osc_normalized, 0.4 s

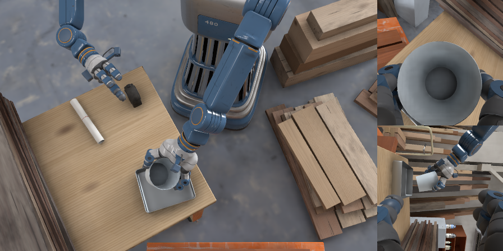R 560 -232 1034, 51 86 0, 0 -1 100, 100, tips 0 -62 116, 16 60 117, -15 60 117. L 754 -23 1002, 62 -38 -68, -17 -92 36, 78, tips 0 51 116, 15 -50 117, -15 -49 117. Camera 925 107 2056, -29 -9 -95, -29 96 -1

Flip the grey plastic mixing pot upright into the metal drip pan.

[0.000, 0.000, 0.000, 0.000, 0.000, 0.000, -0.75, 0.000, 0.000, 0.000, 0.000, 0.000, 0.000, 0.000, 0.000, 0.000, 0.045, -0.007, -0.134, 0.433, -0.070, -0.023, -0.10, 0.000, 0.000, 0.000, 0.000, 0.000, 0.000, 0.000, 0.000, 0.000]
